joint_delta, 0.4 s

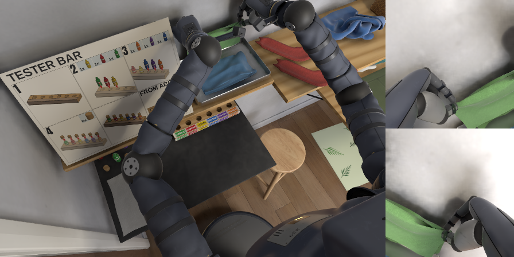R joints 68 35 -36 91 37 -75 34, 711 -236 511, 41 11 -91, 91 -3 41, 0, tips 16 38 124, 17 53 125, 7 45 63, -10 43 56, -22 42 51. L joints 86 7 -65 73 31 -72 61, 718 -54 510, 40 -17 -90, -91 3 -41, 0, tips 15 -38 124, 17 -52 124, 7 -45 63, -10 -43 56, -22 -42 51. Torso joints 820. Base. Camera 200 219 1085, 38 -20 -90, -47 -88 0

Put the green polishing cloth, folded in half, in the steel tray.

R487506501512497503506500t501513495i501490496m500499500r500500500l500500500 L491505497515492497509500t502488496i502510496m500500501r500500500l501500500 B500500500
